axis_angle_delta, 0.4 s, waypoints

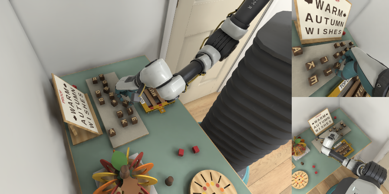R 419 -408 38, -1 0 -100, 28 -96 0, 14, tips 15 26 124, 15 68 125, 6 43 74, -10 40 66, -22 39 59. Base. Camera 707 -90 597, -50 -38 -78, -68 73 8

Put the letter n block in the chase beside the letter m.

position: 0.0 0.0 -0.2; rotation: 0.36 -0.84 0.40 0.1; gripper: 0.8; thumb: 0.0 0.4 0.0; index: 0.0 -0.5 0.0; middle: 0.0 0.0 0.0; ring: 0.0 0.0 0.0; little: 0.0 0.0 0.0
base: 0.0 0.0 0.0
